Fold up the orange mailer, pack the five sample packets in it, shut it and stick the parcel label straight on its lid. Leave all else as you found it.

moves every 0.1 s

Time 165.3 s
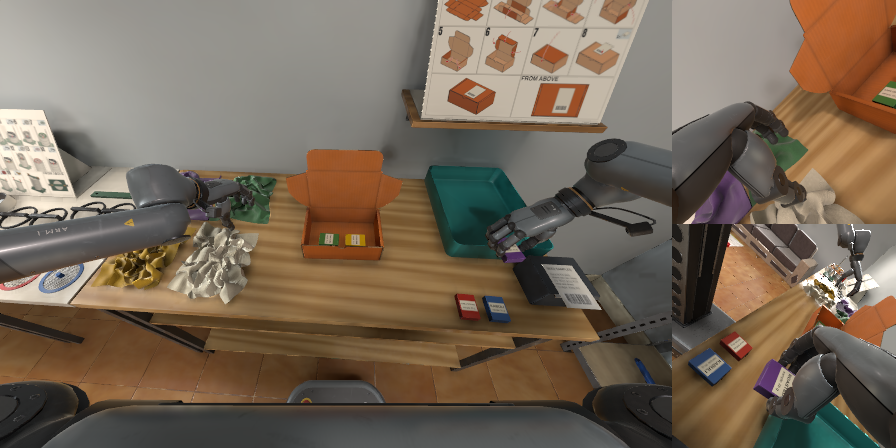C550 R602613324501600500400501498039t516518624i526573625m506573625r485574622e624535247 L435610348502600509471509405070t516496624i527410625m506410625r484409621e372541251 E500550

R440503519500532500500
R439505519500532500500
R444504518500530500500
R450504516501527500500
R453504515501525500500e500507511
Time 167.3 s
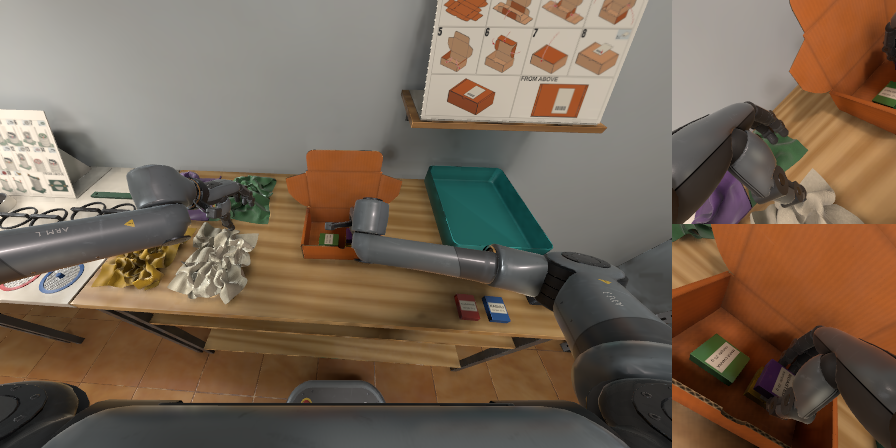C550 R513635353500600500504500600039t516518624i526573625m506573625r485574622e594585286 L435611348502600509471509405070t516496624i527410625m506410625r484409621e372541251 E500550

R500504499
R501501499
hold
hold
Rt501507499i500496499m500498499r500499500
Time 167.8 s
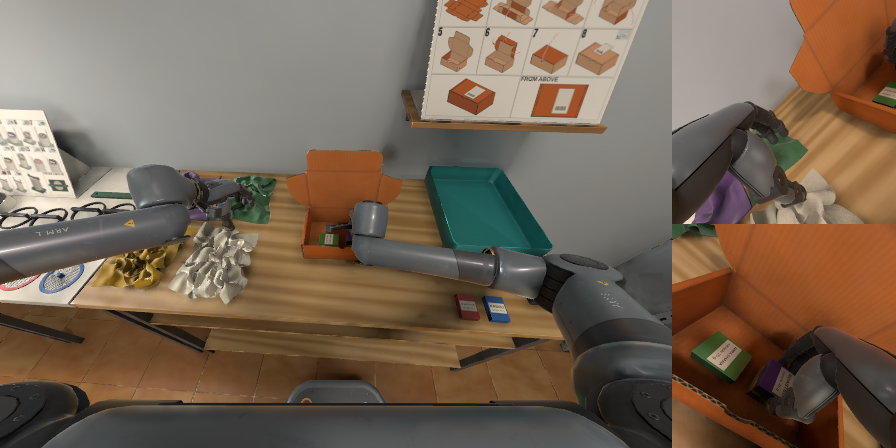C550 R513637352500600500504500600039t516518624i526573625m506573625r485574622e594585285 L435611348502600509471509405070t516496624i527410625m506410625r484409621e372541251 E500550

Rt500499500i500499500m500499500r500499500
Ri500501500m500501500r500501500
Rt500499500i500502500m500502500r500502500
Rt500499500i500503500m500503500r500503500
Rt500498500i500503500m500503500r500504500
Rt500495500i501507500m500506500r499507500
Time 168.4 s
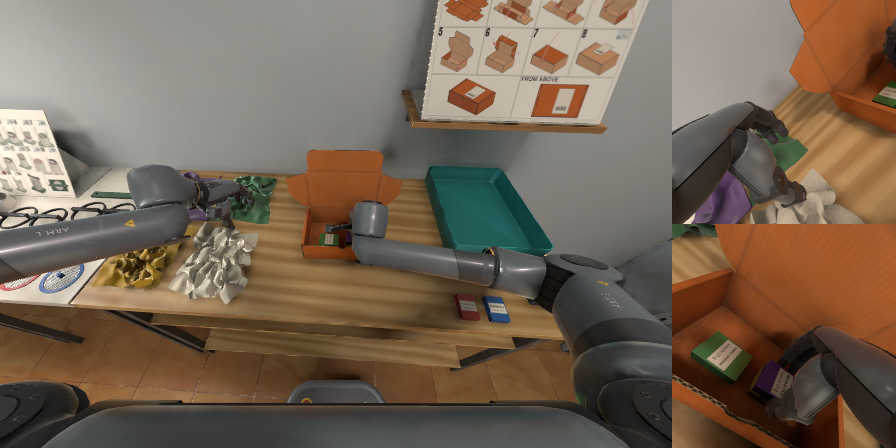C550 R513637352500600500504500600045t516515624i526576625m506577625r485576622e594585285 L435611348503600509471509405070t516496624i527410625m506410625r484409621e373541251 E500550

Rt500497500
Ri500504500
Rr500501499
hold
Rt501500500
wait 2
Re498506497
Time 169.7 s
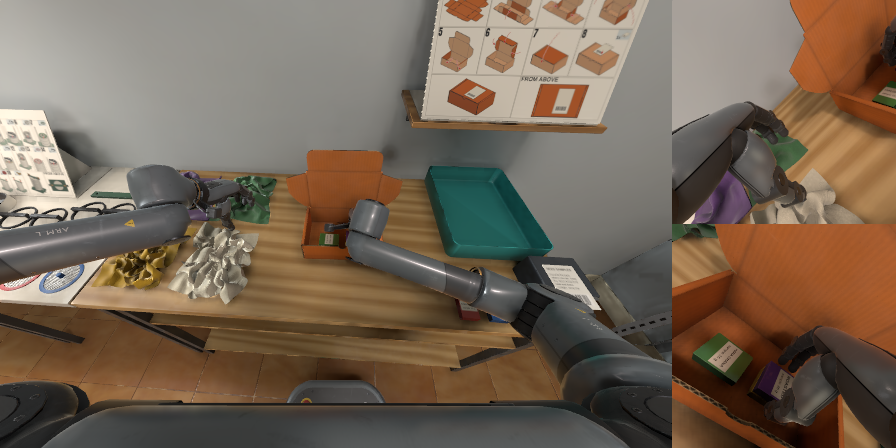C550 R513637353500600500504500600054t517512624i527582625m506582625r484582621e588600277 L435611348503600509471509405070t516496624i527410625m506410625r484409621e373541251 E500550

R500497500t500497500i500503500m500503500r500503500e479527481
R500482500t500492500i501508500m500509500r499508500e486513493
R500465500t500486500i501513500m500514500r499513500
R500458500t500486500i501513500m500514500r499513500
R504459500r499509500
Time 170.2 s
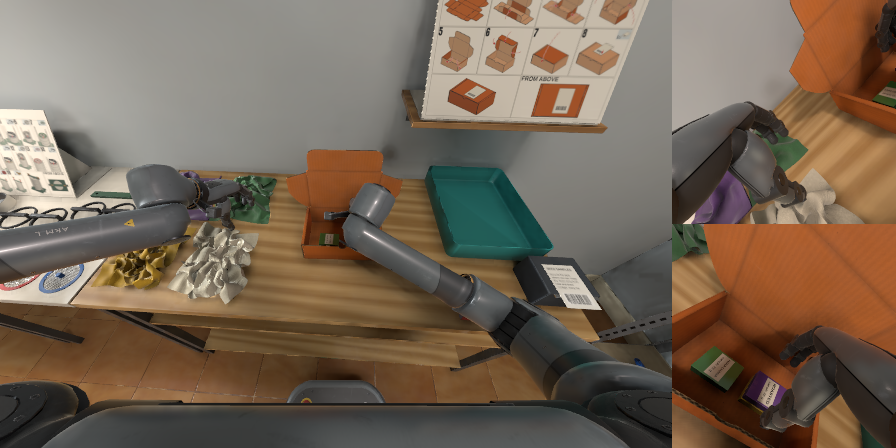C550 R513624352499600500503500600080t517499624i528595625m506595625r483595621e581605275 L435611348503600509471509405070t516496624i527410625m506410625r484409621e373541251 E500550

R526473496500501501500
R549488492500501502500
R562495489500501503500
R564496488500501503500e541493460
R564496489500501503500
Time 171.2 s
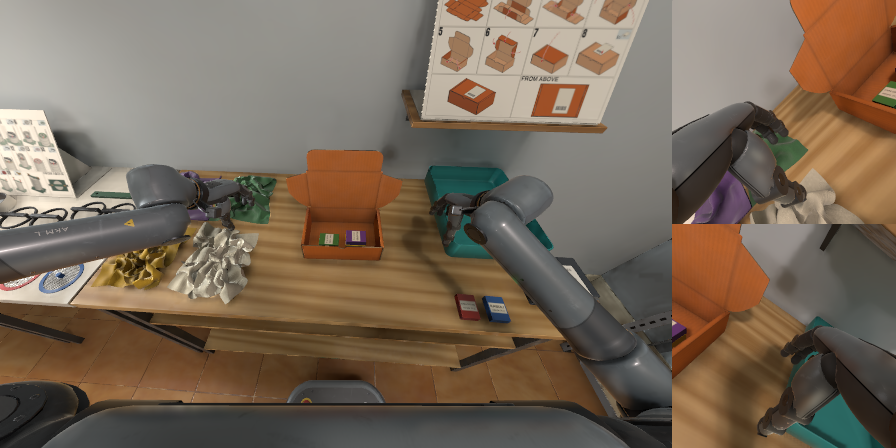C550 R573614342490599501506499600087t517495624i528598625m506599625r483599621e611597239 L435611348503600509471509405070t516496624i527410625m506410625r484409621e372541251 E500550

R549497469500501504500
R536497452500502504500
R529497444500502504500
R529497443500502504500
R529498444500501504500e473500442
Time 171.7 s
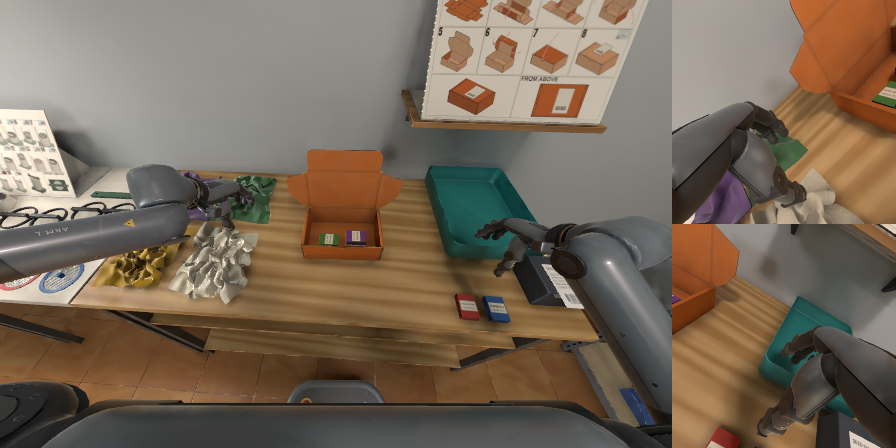C550 R595612318482598503509499600087t517495624i528598625m506599625r483599621e607594207 L435611348503600509471509405070t516496624i527410625m506410625r484409621e373541251 E500550

R529498445499501504500
R528500447499502504500
R524505453499501504500
R511519475499500503500
R499531498
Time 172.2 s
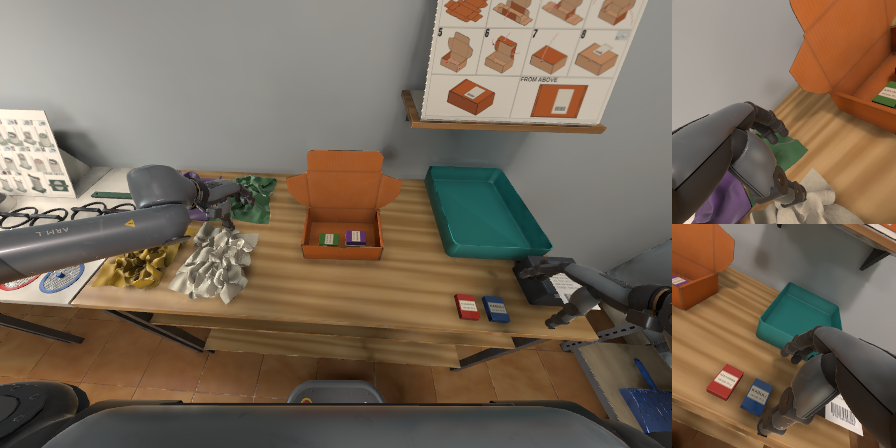C550 R607616293476597503511499599087t517495624i528598625m506599625r483599621e592594185 L435611348503600509471509405070t516496624i527410625m506410625r484409621e373541251 E500550

R496524506
R498509503
hold
hold
R500500500
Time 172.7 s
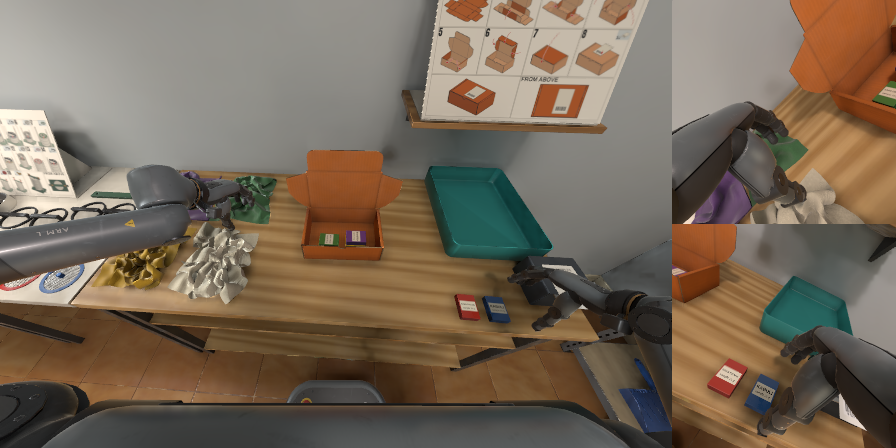C550 R606622294476597502511500599087t517495624i528598625m506599625r483599621e591595185 L435611348503600509471509405070t516496624i527410625m506410625r484409621e373541251 E500550

R500504502
R498519505500497500500
R495534507500494500500
R494538508501495500500
R495534507
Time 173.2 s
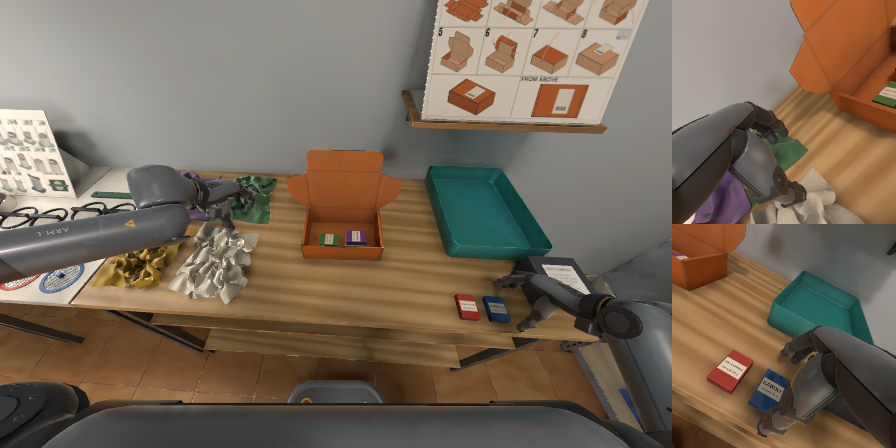C550 R605634296476597501504500600087t517495624i528598625m506599625r483599621e590597187 L435611348502600509471509405070t516496624i527410625m506410625r484409621e373541251 E500550

R497527504500500500500
R499520501
R500511500
hold
hold
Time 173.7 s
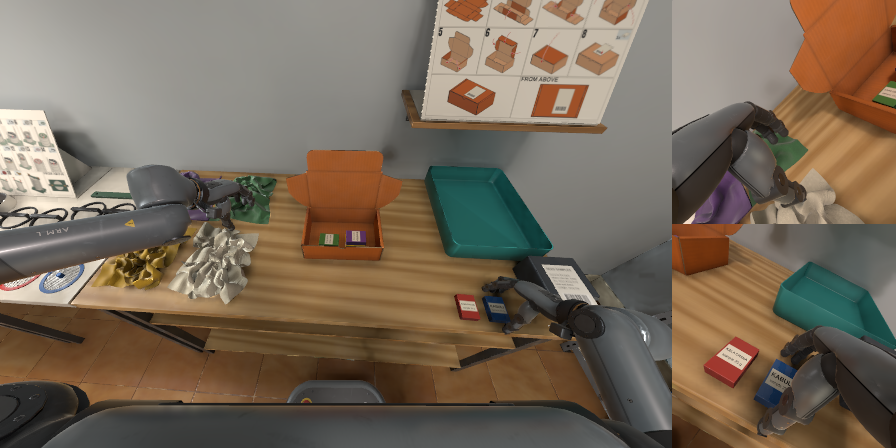C550 R604643298475597501504500600087t517495624i528598625m506599625r483599621e589599188 L435611348503600509471509405070t516496624i527410625m506410625r484409621e373541251 E500550

hold
Rt500505500i500496500m500495500r501494500
Rt500511500i499490500m500489500r501489500
Rt500511500i499490500m500488500r501488500
Rt500510500i499490500m500488500r501488500
Rt500510500i499490500m500488500r501488500
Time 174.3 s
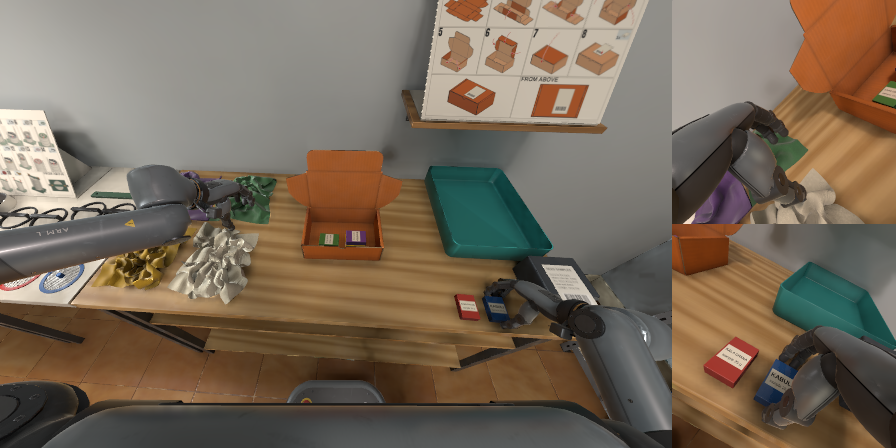C550 R604643297476597501504500600064t517506624i527587625m506586625r484585621e589599188 L435611348503600509471509405070t516496624i527410625m506410625r484409621e373541251 E500550

Rt500510500i499490500m500488500r501488500
Rt500500499i500502500m500500499r500498500
Rt500506500i500501500m500501499
Rt501512500i500498500m500500499
Rt501513500i500495500m500497500
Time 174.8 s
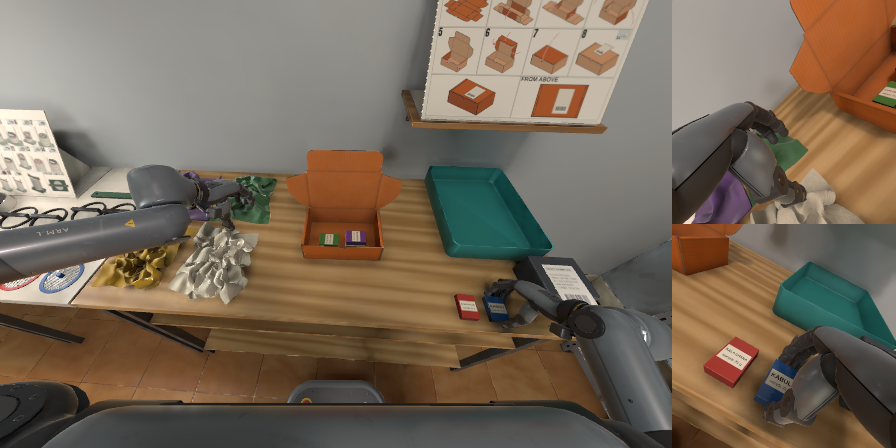C550 R604643297476597501504500600058t517510624i527585625m506584625r485579621e589599188 L435611348503600509471509405070t516496624i527410625m506410625r484409621e373541251 E500550

Rt501512499i499492499m500493499
Rr500499500
Rr500498500
Rt501513499
hold
R500493499
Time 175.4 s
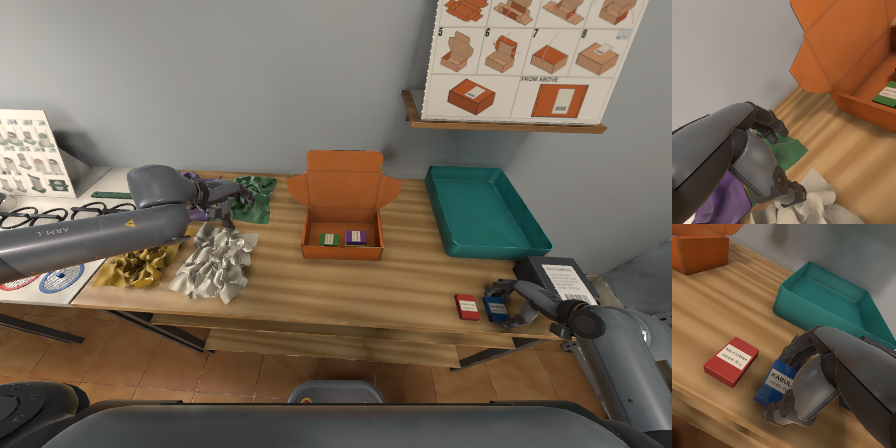C550 R604643297476597501504500600057t517509624i527584625m506583624r485578621e589599188 L435611348503600509471509405070t516496624i527410625m506410625r484409621e373541251 E500550

R501480499
R503467496
R506456491
R508448488
R509444488
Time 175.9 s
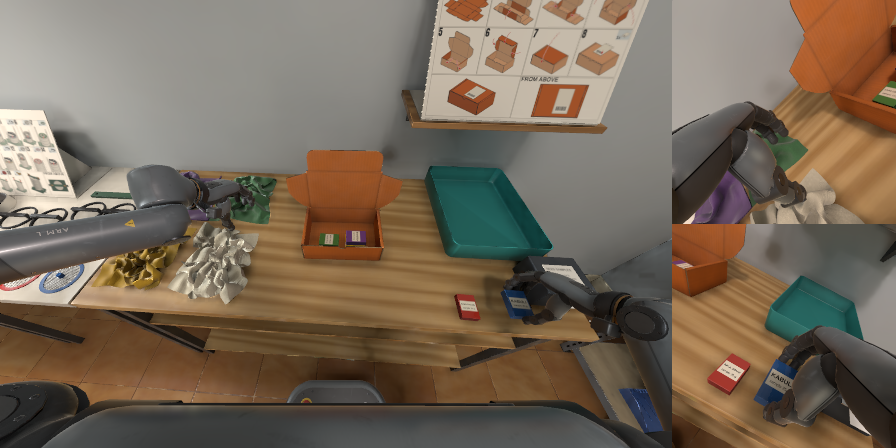C550 R606623294476597501505500600057t517509624i527584625m506583624r485577621e592594185 L435611348503600509471509405070t516496624i527410625m506410625r484409621e373541251 E500550

R500456504
R484480533
R473498553
R470503559
R469503559
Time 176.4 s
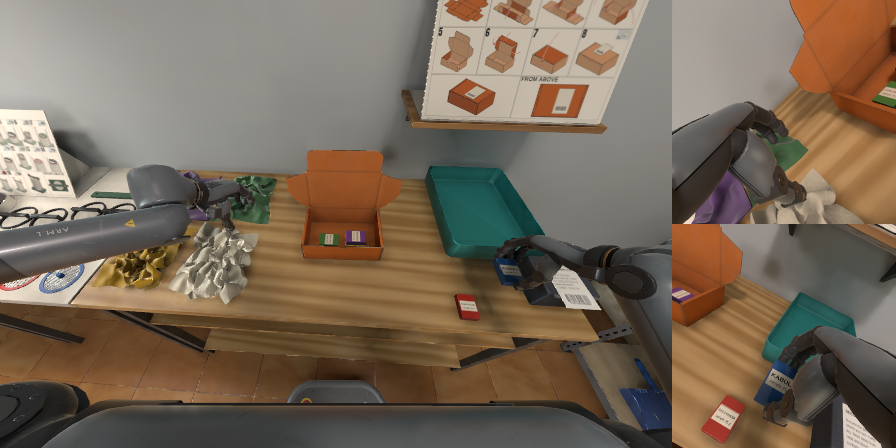C550 R597613312475597501504500600057t517509624i527584625m506583624r485577621e605594201 L435611347502600509471509405070t516496624i527410625m506410625r484409621e372541250 E500550

R469502558500499499500
R468502556
R465503553
R457503541
R445502524
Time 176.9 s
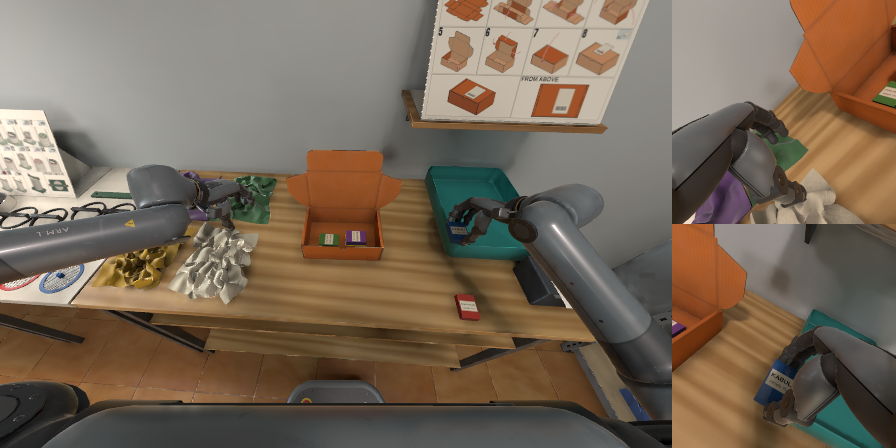C550 R578614340476597500503501600057t517509624i527584625m506583624r485577621e613594233 L435611347502600509471509405070t516496624i527410625m506410625r484409621e372541250 E500550

R436502512
R433502508
R434502508
R435502509
R435502509
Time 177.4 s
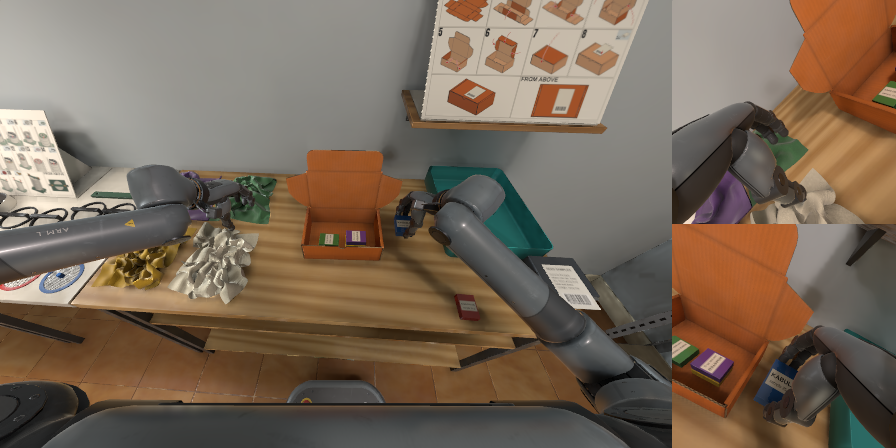C550 R542615346476597500504500600057t517509624i527584625m506583624r485577621e603601252 L435611348502600509471509405070t516496624i527410625m506410625r484409621e373541251 E500550

R435502509
R435502509
R435502509501500500500
R436503509
R437504508
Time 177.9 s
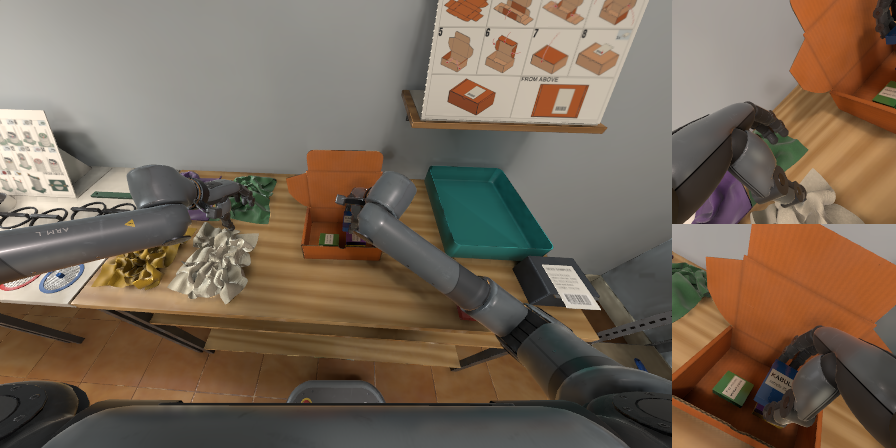C550 R506617352476597501504500600057t517509624i527584625m506583624r485577621e582606273 L435611348502600509471509405070t516496624i527410625m506410625r484409621e373541251 E500550

R453512506
R479526502
R497535500
R502535499e505506489
R502528500
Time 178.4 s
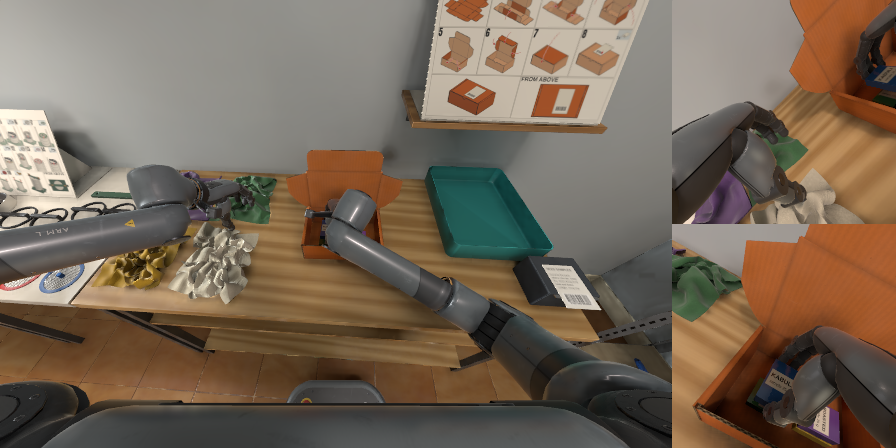C550 R493630353476597501503500600057t517509624i527584625m506583624r485577621e574608274 L435611348502600509471509405070t516496624i527410625m506410625r484409621e372541251 E500550

R501520500
R500512500
R500505500
hold
hold
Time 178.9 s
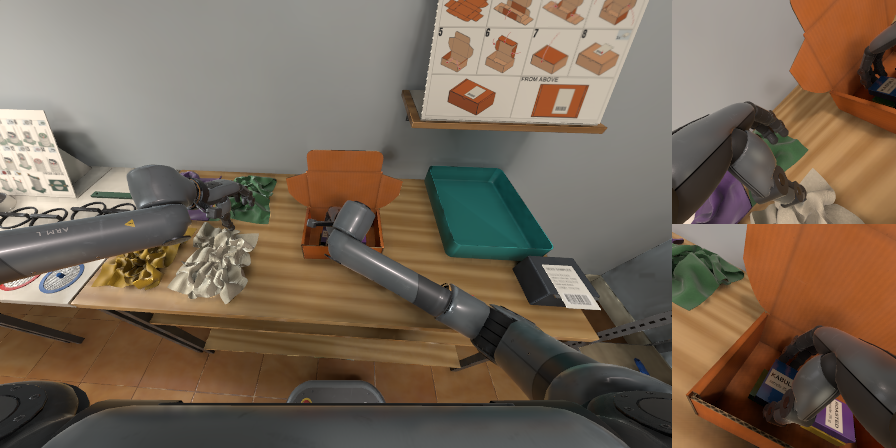C550 R494637353475597501503500600057t517509624i527584625m506583624r485577621e574609272 L435611348503600509471509405070t516496624i527410625m506410625r484409621e373541251 E500550

hold
Rt500506500i500497500m500497500
Rt500499500i500499500m500499500
Ri500501500m500501500r500501500
Rt500499500i500502500m500502500r500502500
Rt500499500i500503500m500503500r500503500
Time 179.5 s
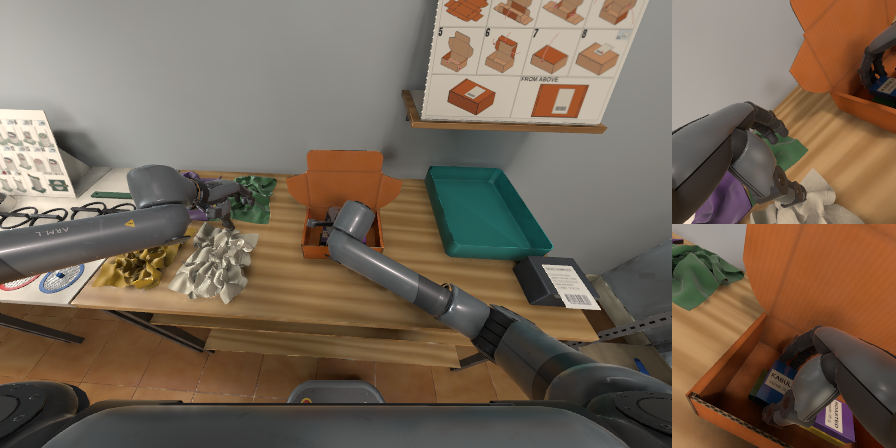C550 R494636353475597501503500600061t517507624i527585625m506584625r485578621e574609272 L435611348503600509471509405070t516496624i527410625m506410625r484409621e373541251 E500550

Rt500498500i500503500m500503500r500504500
Rt500495500i501505500m500506500r499511500
Rr499511500
Rm500504500
hold
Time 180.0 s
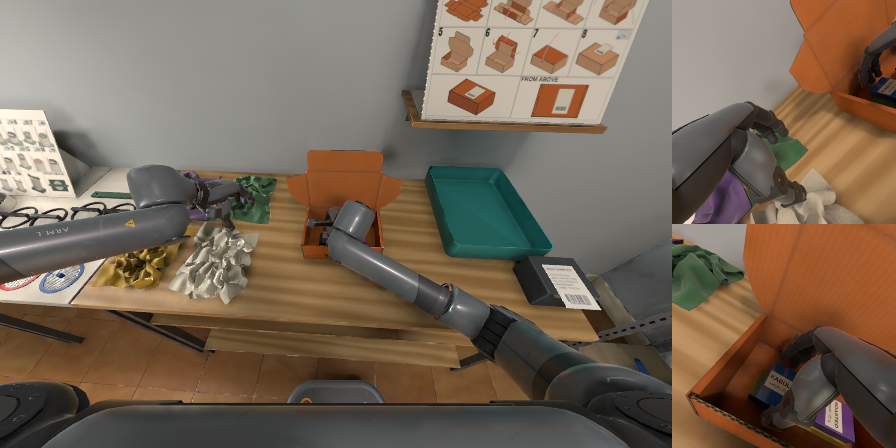C550 R494636353475597501503500600071t517503624i528590625m506590625r484590621e575609272 L435611348503600509471509405070t516496624i527410625m506410625r484409621e373541251 E500550

hold
hold
R500482499t500503500i500498500m500499500r500499500
R500463500t500508500i500496500m500498500
R500457500t500502500i500499500m500499500
R504460499500498499500t500499500i500501500
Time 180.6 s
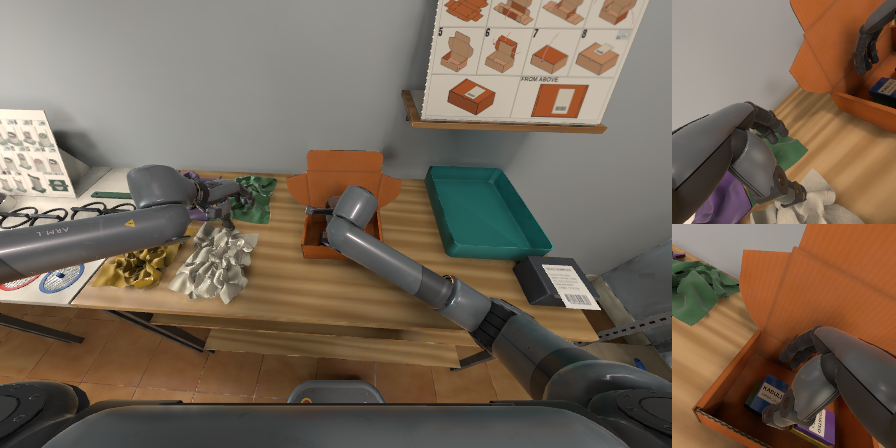C550 R494624353475597501504500600066t517507624i527588625m506590625r484590621e574607276 L435611348503600509471509405070t516496624i527410625m506410625r484409621e373541251 E500550

R525472495501490498500e524490500
R547487490501482498500t500498500e548489483
R560495486502477498500
R563496485503475497500
R562496486502475497500
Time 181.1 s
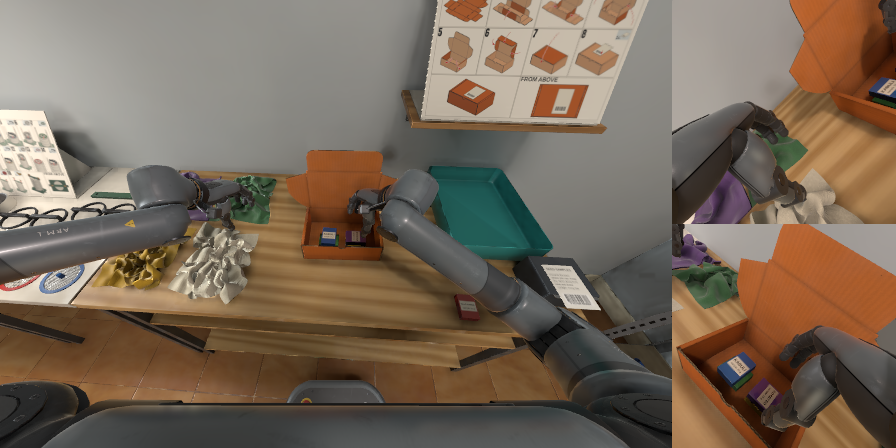C550 R518616348480598498471496596069t516504624i527590625m506590625r484590621e596601266 L435611348503600509471509405070t516496624i527410625m506410625r484409621e372541251 E500550

R560496486502476497500
R558496481502476497500
R556497474502475497500e534472461
R552498465503475497500e527475457
R547498458503476497500e520478454
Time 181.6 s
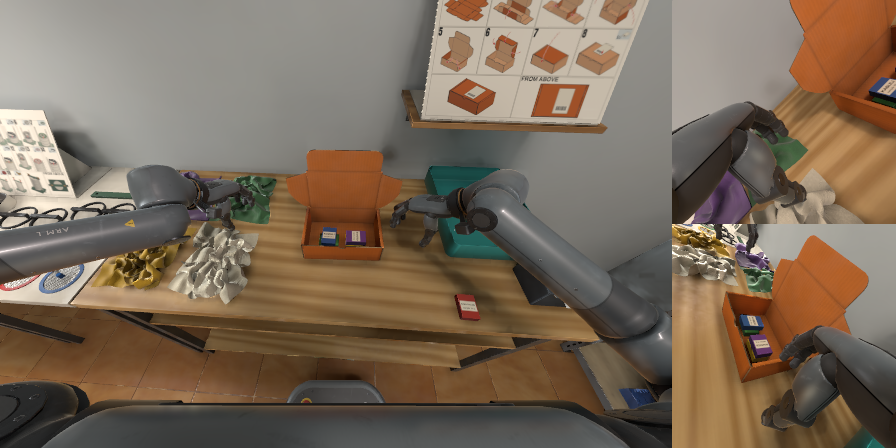C550 R549613335488599496431494572069t516504624i527590625m506590625r484590621e617586245 L435611347503600509471509405070t516496624i527410625m506410625r484409621e372541250 E500550

R543498454502476497500e513482455
R543499454502475497500e507487458
R544500454502475497500e502491460
R544500454501475496500e498496464
R543501455501476496500e495499467
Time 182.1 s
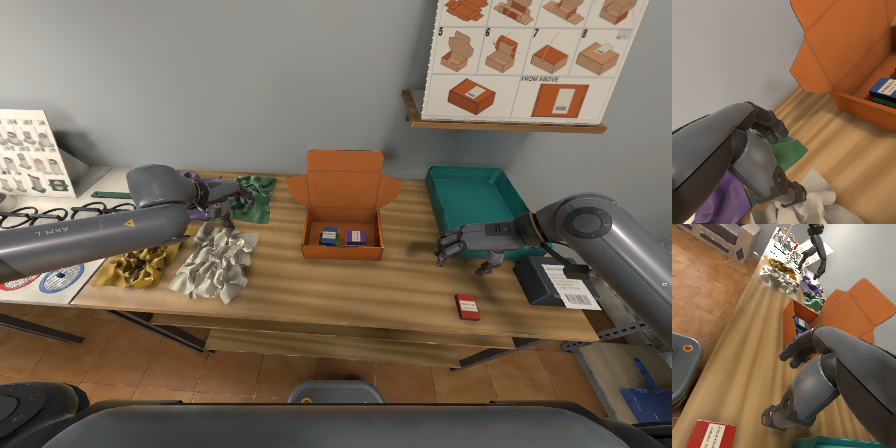C550 R571613312496600499407496537070t516504624i527590625m506590625r484590621e620580221 L435611348503600509471509405070t516496624i527410625m506410625r484409621e373541251 E500550

R539505460501478497500e495498471
R524519475500486498500
R508532491
R502525499
hold
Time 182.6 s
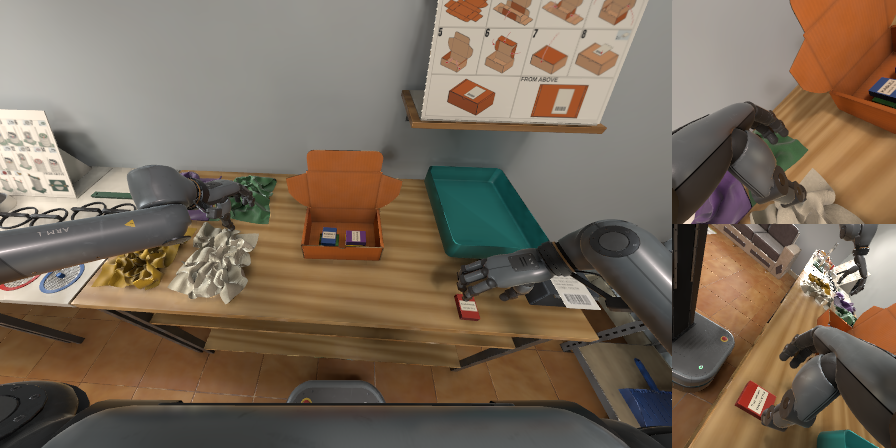C550 R584622298500600500401500512070t516504624i527590625m506590625r484590621e617581212 L435611348503600509471509405070t516496624i527410625m506410625r484409621e372541251 E500550

R500501500
hold
R500503500
R503518502
R505534504
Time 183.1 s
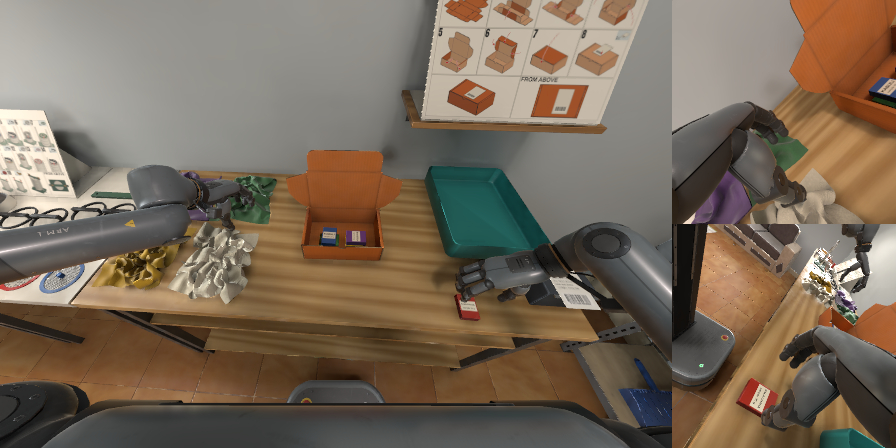C550 R585626299500600499401500512070t516504624i527590625m506590625r484590621e617582212 L435611348503600509471509405070t516496624i527410625m506410625r484409621e373541251 E500550

R503538503
R501535500
R499527499
R499519500
R500510500501500500500
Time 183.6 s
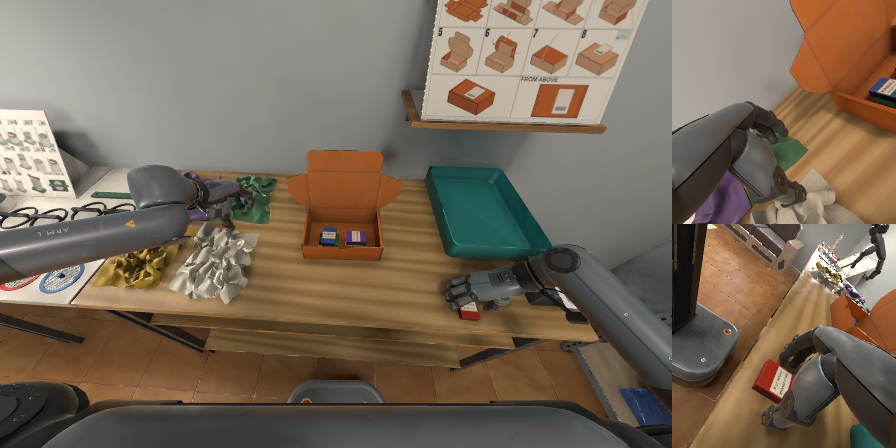C550 R585642299500600499401500512070t516504624i527590625m506590625r484590621e615586213 L435611348502600509471509405070t516496624i527410625m506410625r484409621e372541251 E500550

hold
hold
hold
hold
Rt500502500i500497500m500497500r500497500
Rt500508500i499492500m500492500r501492500
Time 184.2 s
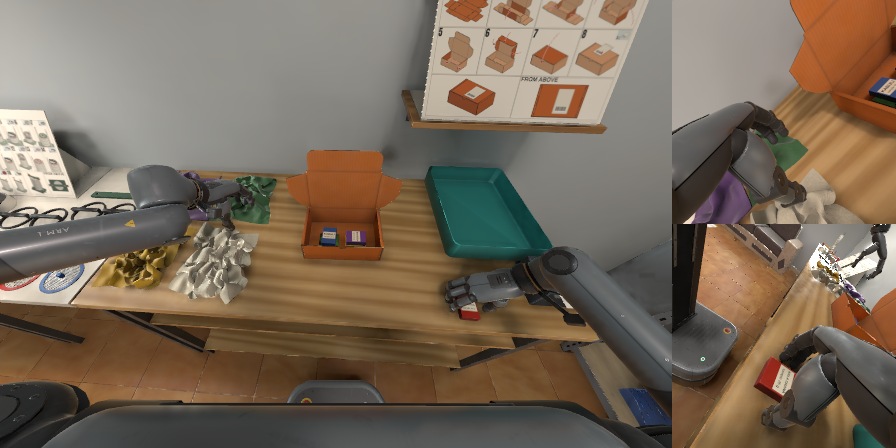C550 R586644299500600500401500512069t516504624i527589625m506590625r484590621e615586213 L435611348503600509471509405070t516496624i527410625m506410625r484409621e373541251 E500550

Rt500512500i499488500m500488500r501488500
Rt500511500i499488500m500488500r501488500
Rt500510500i499488500m500488500r501488500
Rt500509500i499488500m500488500r501488500
Rt500498500i500499500m500496500r501494500
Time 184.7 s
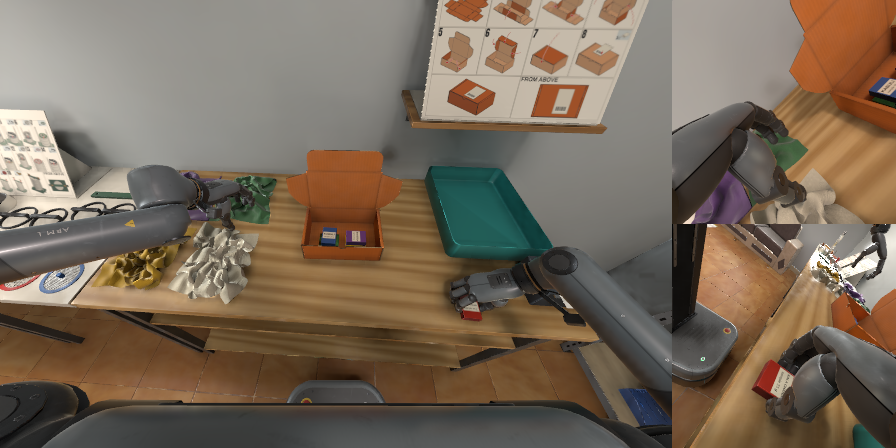C550 R585644299500600500401500512040t516515624i526572625m506572625r485571621e615586213 L435611348503600509471509405070t516496624i527410625m506410625r484409621e373541251 E500550

Rt501504499i500499499m500501499r500499500
Rt501511498i500498499m500502499r500499499
Rt501515498i500495499m500501499
Ri500494499m500498499r500499500
Rt500514498i499491498m500495499r500499500
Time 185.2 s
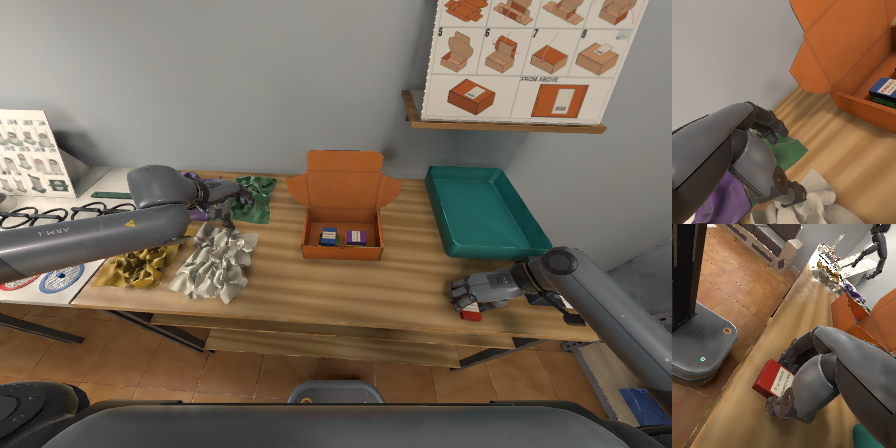C550 R586644299500600500401500512040t517517623i526573625m506574624r485573621e615586213 L435611348503600509471509405070t516496624i527410625m506410625r484409621e373541251 E500550

hold
Rr500498499
hold
R500498500
R500487500
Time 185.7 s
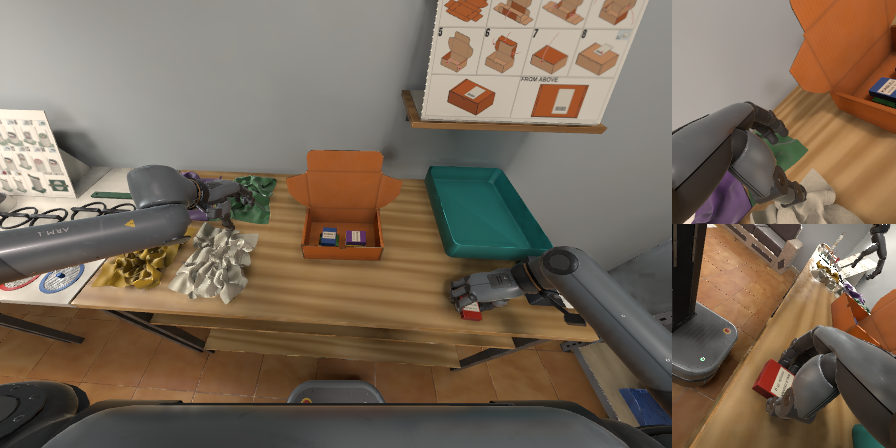C550 R585643299500600500401500512039t517517623i526573624m506573624r485573621e615586213 L435611348502600509471509405070t516496624i527410625m506410625r484409621e372541251 E500550

R500474500
R500460500
R500450500
R498446502499501500500
R494449508499504500500
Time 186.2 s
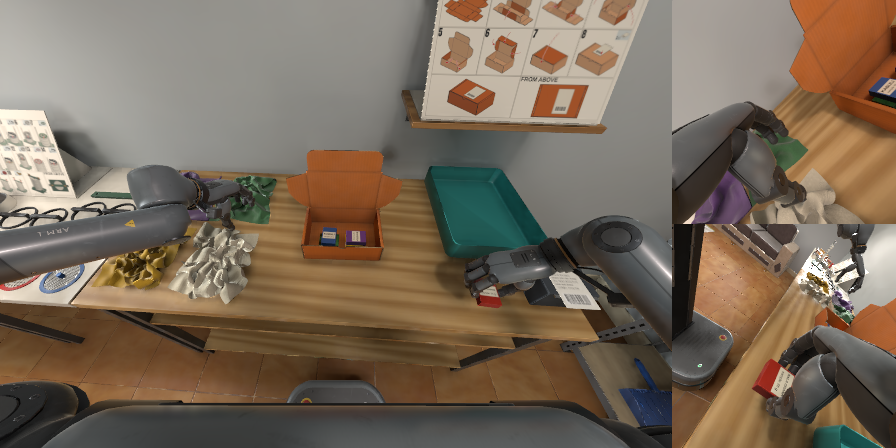C550 R585618300500600500401500514039t517517623i526573624m506573624r485573621e618581213 L435611348503600509471509405070t516496624i527410625m506410625r484409621e373541251 E500550

R481469525499514500500e509491518
R467491543499524500500e509494528
R460500551500528500500
R459501553501529500500
R459502552501529500500
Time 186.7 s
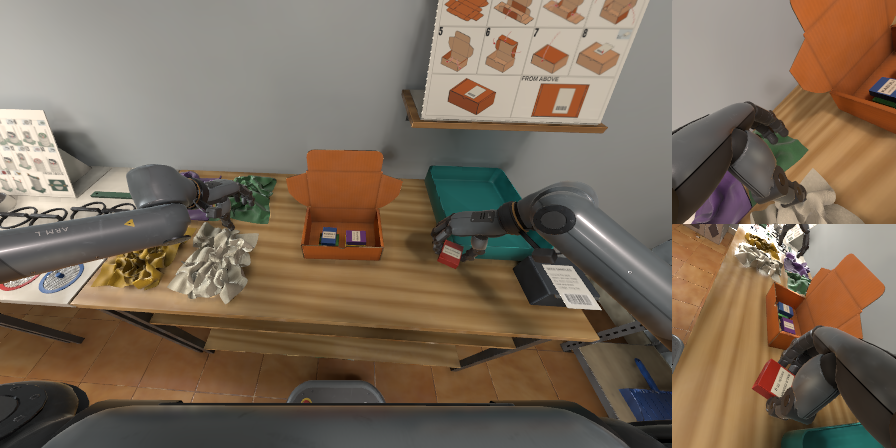C550 R566613324500600498417501556039t517517623i526573624m506573624r485573621e622578230 L435611348502600509471509405070t516496624i527410625m506410625r484409621e373541250 E500550

R459502551501529500500e494509548
R456503546501530499500e485521549
R451504540502530499500e476528549
R444505531502530500500e467532548
R438506522502531500500e457534548
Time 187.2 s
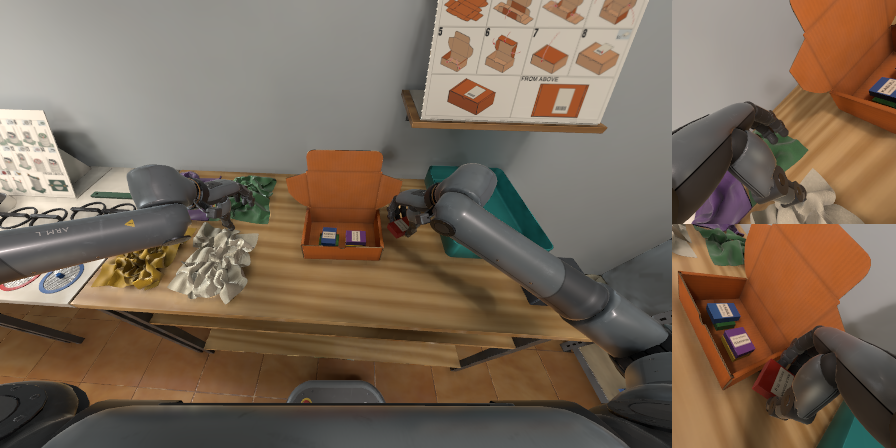C550 R540615345500600498460502592039t517517623i526573624m506573624r485573621e612588258 L435611348502600509471509405070t516496624i527410625m506410625r484409621e372541250 E500550

R436506518502531499500
R437507517502530499500
R449514513502524499500
R465522508502516500500
R483528503501508500500
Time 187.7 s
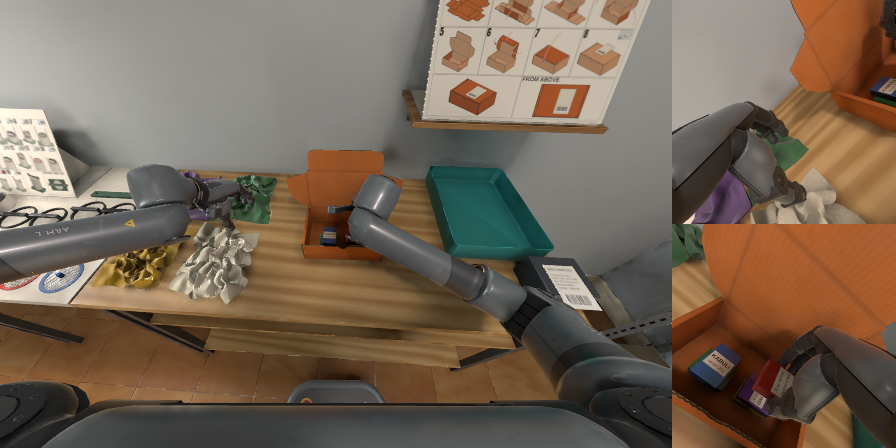C550 R515622352500600499501501600039t517517623i526573624m506573624r485573621e586600277 L435611347503600509471509405070t516496624i527410625m506410625r484409621e373541250 E500550

R495529500
R500524499
R500515500
R499508499
hold
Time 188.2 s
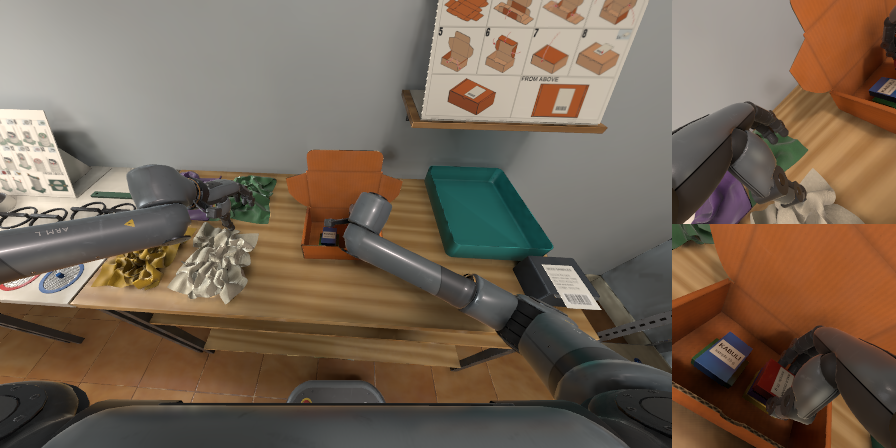C550 R513633352500600500503500600039t517517623i526573624m506573624r485573621e584603275 L435611348503600509471509405070t516496624i527410625m506410625r484409621e373541251 E500550

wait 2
Rt500510498i500494499m500497499r500499500
Rt500503500i500498500m500499500
Rt500499500i500501500m500501500r500501500
R500500500t500499500m500502500
Rt500499500i500502500m500502500r500502500
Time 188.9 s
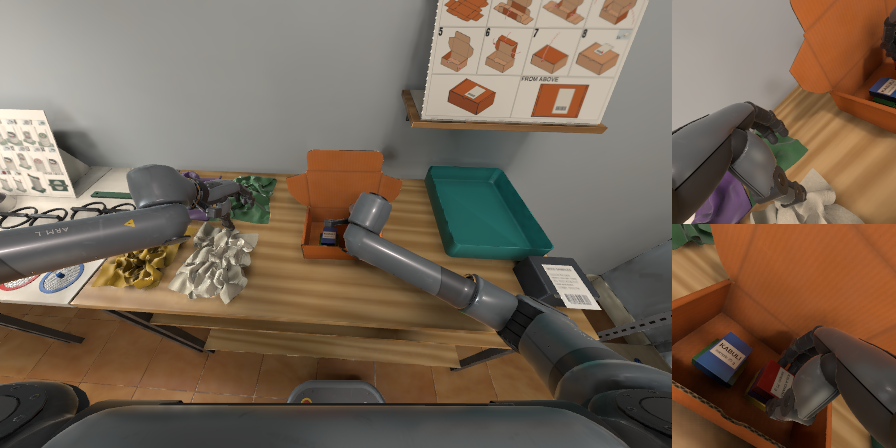C550 R513633352500600500503500600043t516515624i526574625m506575624r485574621e584603275 L435611348503600509471509405070t516496624i527410625m506410625r484409621e373541251 E500550

Rt500498500i500503500m500503500r500503500
Rt500495500i501506500m500506500r499507500
Ri501507500m500507500r499507500
Rt500498500
Rm500502500
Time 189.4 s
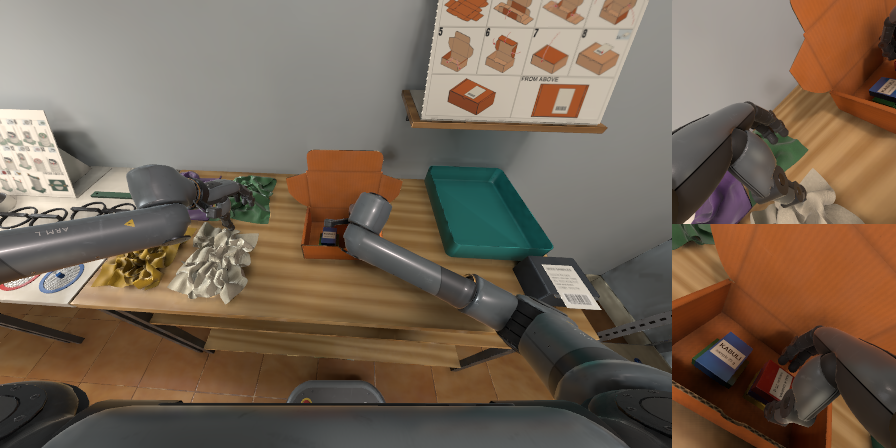C550 R513633352500600500503500600055t516511624i527582625m506582625r484582621e584603275 L435611348503600509471509405070t516496624i527410625m506410625r484409621e373541251 E500550

hold
hold
R500481500t500504500i500497500m500497500r500497500
R502463500t500506500i499492500m500492500r500495500e502490511
R509460497i500495500m500495500e507489508
R519465493t500504500i500495500m500495500r500495500e513491500
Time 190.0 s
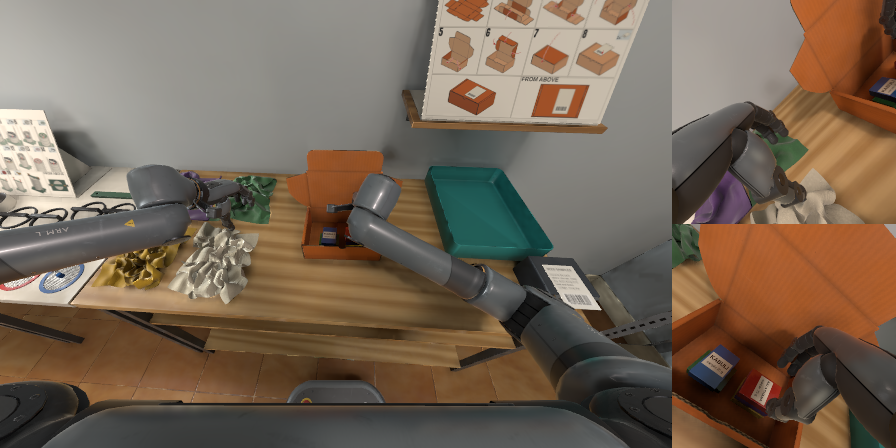C550 R516619351500600500503500600044t516516624i526576625m506576625r485577621e586600277 L435611348503600509471509405070t516496624i527410625m506410625r484409621e373541251 E500550

R532471488t500504500i500496500m500496500r500495500e522493490
R539477486t500504500r500495500e527494483
R526487490t500504500
Ri500498500m500499500r500499500
R500500500i500499500
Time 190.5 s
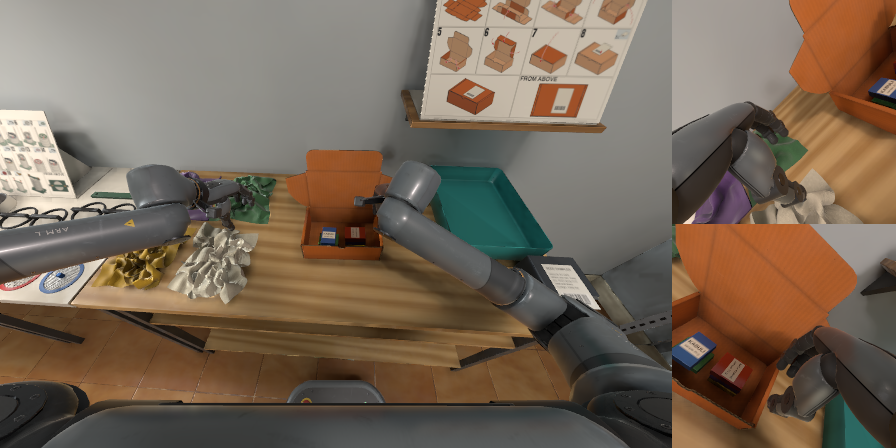C550 R528611347500600500503500600034t517521624i526572625m506572625r485572621e595598272 L435611348502600509471509405070t516496624i527410625m506410625r484409621e372541251 E500550

Rt501503500i500498500m500499500
Rt500501500i500501500
Ri500501500
R497490501501500500500t500499500i500501500 L510500498499509501500t501495500i500505500m500505500r500504500
R490474504503500500500m500501500 L526502496498526502500
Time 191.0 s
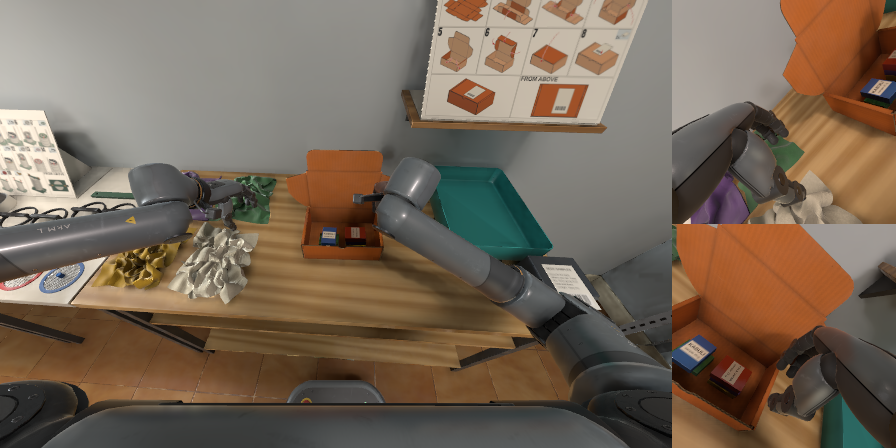C550 R527607347500600501503499600033t517522624i526572625m506571624r485572621e594598273 L438611347502600507461508408065t517494624i527413625m506412625r484411621e373541252 E500550

R485463506504500500500 L538503495498538502500t500495500i500505500m500505500r500504500
R485459506504500500500 L542502495498541502500t500495500i500505500m500505500r500504500
R485459506504500500500 L542502495498541502500t500495500i500505500m500505500r500504500
R485459505504500500500 L543502494498541502500t500496500i500505500m500505500r500505500
R485460506504500499500e484480526 L542502494498540502500t500496500i500505500m500505500r500505500e519515541
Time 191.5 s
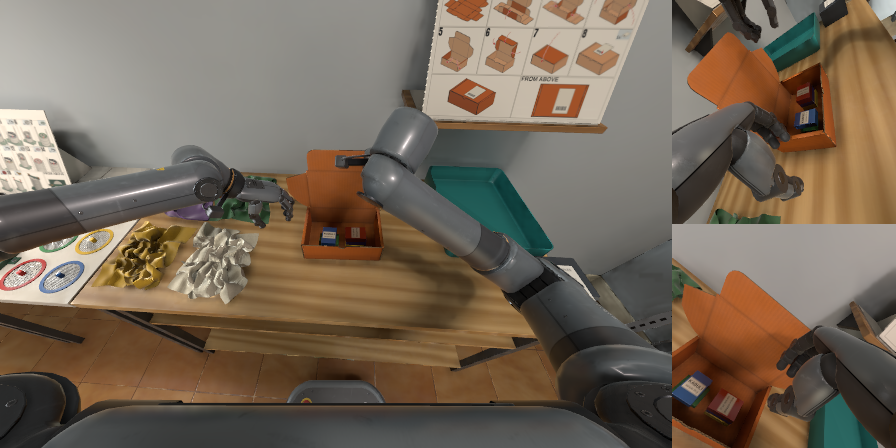C550 R519587350500600508504492600034t517522624i526572625m506572625r485572621e586591286 L458612344502600503411503455052t517488624i527420625m506419625r484417621e378547267 E500550

R484460508504500499500e484478525 L541503494498539502500t500496500i500505500m500505500r500505500
R481464515e479477525 L534510500498529501500t500496500i500505500m500505500r500505500
R476470525 L524519508499513500500t500496500i500505500m500505500r500505500
R474480533 L514522511500503500500t500496500i500505500m500505500r500506500
R474491537 L508518509t500496500i500505500m500505500r501506500
